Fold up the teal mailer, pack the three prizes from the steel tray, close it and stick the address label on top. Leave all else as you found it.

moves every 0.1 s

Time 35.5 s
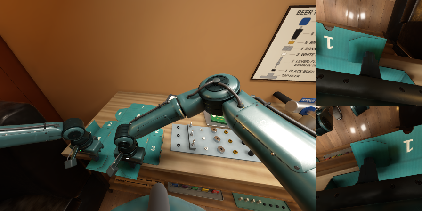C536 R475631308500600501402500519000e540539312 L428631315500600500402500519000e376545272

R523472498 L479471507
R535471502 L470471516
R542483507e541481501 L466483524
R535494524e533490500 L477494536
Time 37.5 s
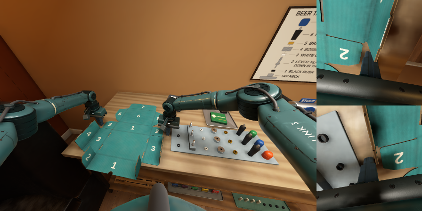C536 R516633355500600500402500519000e570545314 L409635374500600500402500519000e405555303

hold
hold
L500503501
L500504501
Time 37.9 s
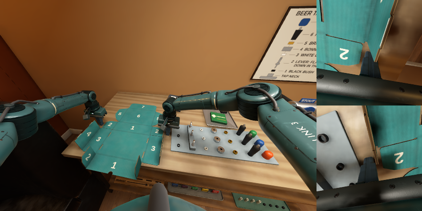C536 R516633355500600500402500519000e570545314 L409635374500600500402500519000e405555303

L500505501
hold
hold
R494503501 L503504500
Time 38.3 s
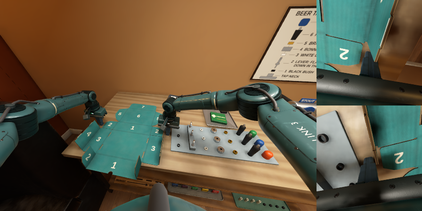C536 R516633355501600500402501519000e570545314 L409635374500600499402500519000e406555303

R488503501 L507503499
R483502502 L510502499
R483502501 L511501499
R489502500
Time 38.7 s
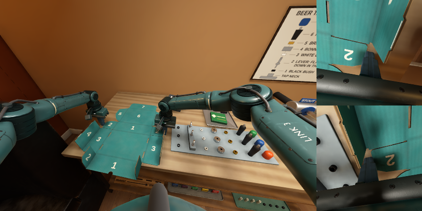C536 R512633355502600500402502519000e566546314 L412634373499600500402499519000e405554303

R494501500 L503500499
R494499500 L503498500
R494495500 L504495500
R494490500 L505491499
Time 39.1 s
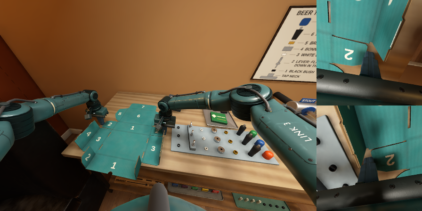C536 R511632355502600500402502519000e566546314 L411633373499600500402499519000e405554302

R493485500 L506487499
R491482500 L508484499
R490481501 L510482498e496486498
R487481502500500502500e494491500 L513482497
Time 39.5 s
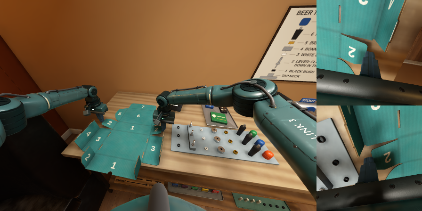C536 R509625355502600500402502519000e566542314 L413625373499600500402499519000e403549302

R485484502e490490500 L515485497
R488490501e493494500 L511493498
L506500499
hold
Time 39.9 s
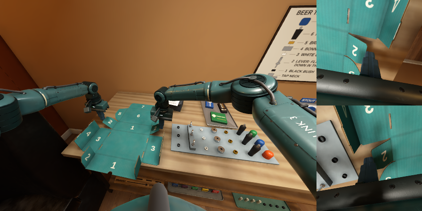C536 R507621356501600500402501519000e563539314 L416621372499600500402499519000e402546302

hold
hold
R507511498 L492513502
R517521496 L482522504
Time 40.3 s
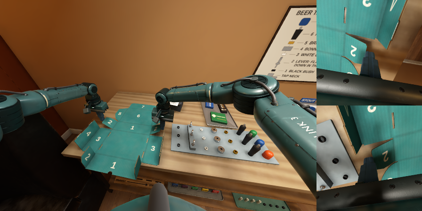C536 R509624355500600500402500519000e565540314 L413625373499600500402500519000e402547302

R516525496 L484526503
R508522498 L492522502
R499514500 L500514500
R495505502 L505505499
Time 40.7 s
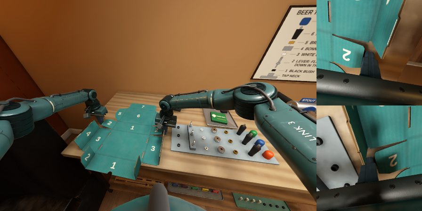C536 R511632355500600500402500519000e568545314 L411632373500600499402500519000e404553302

R494496501 L505497499
R494491501 L505491499
R492485502 L508485498
R487480503 L513481497
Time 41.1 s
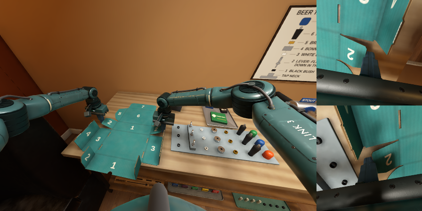C536 R509627355500600500402500519000e566544314 L414627373500600500402500519000e403550302

R482481503e485489500 L518482496
R478484504 L521485495e498487500
R475489504 L525490495e502489501
R473494505 L527494495e503493502
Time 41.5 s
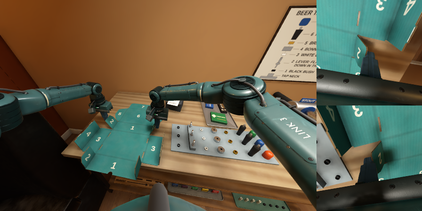C536 R499620357500600500402500519000e558541314 L424621371500600500402500519000e402545302

R473498506 L527498494e504497503
R473502506 L527501495e506498504
R476510505 L525510495e507501504
R479516505 L522516496
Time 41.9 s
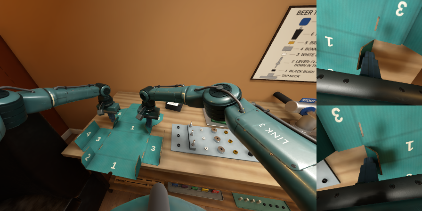C536 R488622359500600500402500519000e545545313 L435624369500600500402500519000e405544303

R485520504 L515520497
R490520502 L509521498
R494518502 L505518499
R497515501 L503514500
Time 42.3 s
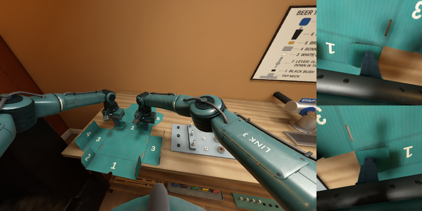C536 R484630360500600500402500519000e537553311 L439631368500600500402500519000e407549305

L502508500
R502500500 L499500501
R512485498 L489485503
R525471495 L475470505
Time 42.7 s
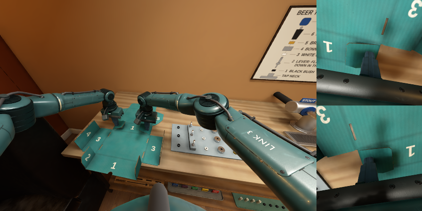C536 R487627359500600500402500519000e540552311 L435628369500600500402500519000e407548304

R537472493 L463472507
R544485491e551473504 L455486509e490495495
R549494491 L451495512e495501497
R550497490 L451498511e498505498
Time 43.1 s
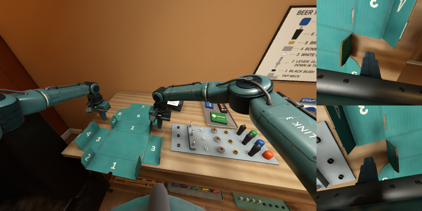C536 R507621356500600500402500519000e562540314 L416622373500600500402500519000e403546302

R547499487 L452500506e498506499
R539501482 L456500500
R519503471 L470503481
R498505461 L487506463
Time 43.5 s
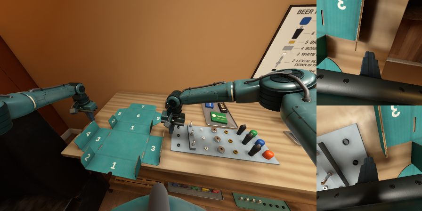C536 R519622346500600500402500519000e579535311 L400622368500600499402500519000e397547298

R487506454 L494507453
R485507453e497493500 L495508451e465492460
R487516464e492499502 L498516463
R490526478e489509504 L501526477
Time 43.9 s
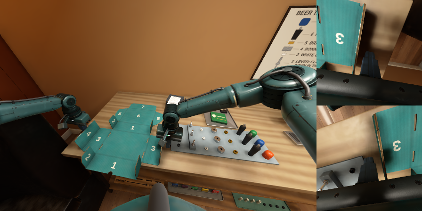C536 R514627329500600501402500519000e578533311 L399628351500600500402500519000e383545283

R493526490 L503527488
R495518497 L504518496
R498508500 L503508499
R499504500
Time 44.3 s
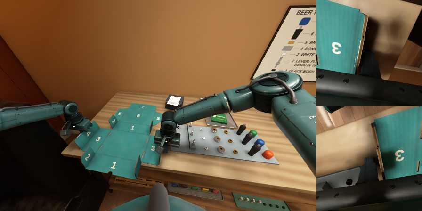C536 R512633327500600501402500519000e575537313 L399633349500600500402500519000e382547282

hold
hold
R494503500 L506504498
R489502500499499501500 L510503495
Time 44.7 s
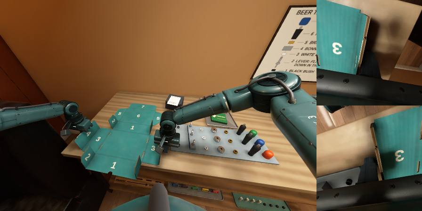C536 R511633327501600500402501519000e574538313 L400633348499600500402499519000e382547282

R488501500 L513502493
R493501500500499501500 L513502493499499499500
R496498500 L509501496
R497494500
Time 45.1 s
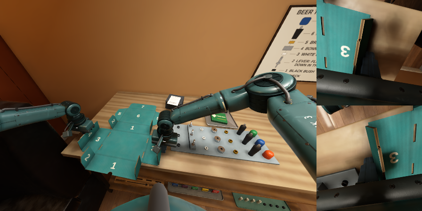C536 R509632327500600500402501518000e572538313 L404633346499600500402499518000e382547281

R497485501 L502498499
R495477502 L503494499
R489472502e494485499 L504485499
R483472503e490484499 L507477499
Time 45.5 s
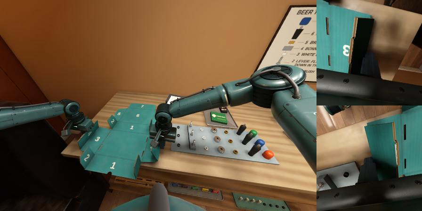C536 R507623327501600500402501518000e572534312 L404629345499600500402499518000e381546280

R476474505 L513472499
R475480505 L518472497
R482489504 L524475496e501487500
R493497502 L525480496
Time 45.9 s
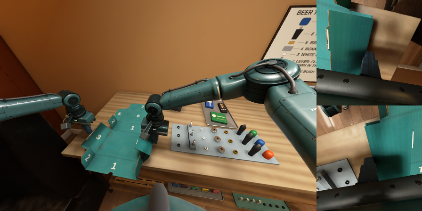C536 R499615329501600500402501518000e566530313 L412618345499600500402499518000e381541280

L518489497
L508497499
hold
L502501500
